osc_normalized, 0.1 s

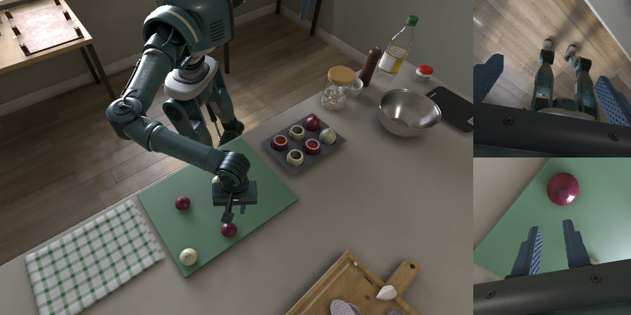R 409 -561 1007, 1 2 -100, -90 -43 -2, 26. L 380 163 1230, 0 0 -100, 0 -100 0, 110. Base. Camera 556 -894 1748, -23 54 -81, 92 39 0

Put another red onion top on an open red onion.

[-0.007, -0.040, -0.053, 0.005, -0.006, 0.020, 0.52, 0.000, 0.000, 0.000, 0.000, 0.000, 0.000, -1.00, 0.000, 0.000, 0.000]
